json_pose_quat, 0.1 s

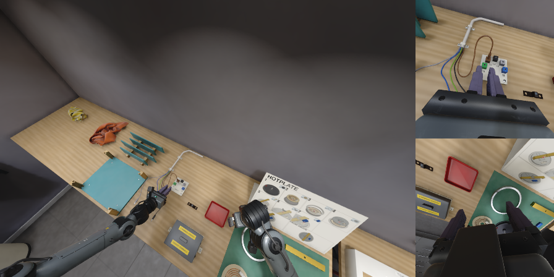R 274 -167 212, 0 0 -100, 0 -100 0, 94. L 509 191 69, 67 -47 -57, -56 -83 2, 15. Base. Camera 232 -10 917, 58 -8 -81, -14 -99 0
{"right": {"position": [0.274, -0.167, 0.212], "rotation": [0.000, -1.000, 0.000, 0.000], "gripper": 0.094}, "left": {"position": [0.509, 0.191, 0.069], "rotation": [0.146, 0.849, -0.256, 0.438], "gripper": 0.015}, "base": [0.000, 0.000, 0.000]}

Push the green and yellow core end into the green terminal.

{"left": {"position": [0.489, 0.213, 0.078], "rotation": [0.126, 0.884, -0.259, 0.369], "gripper": 0.020}}
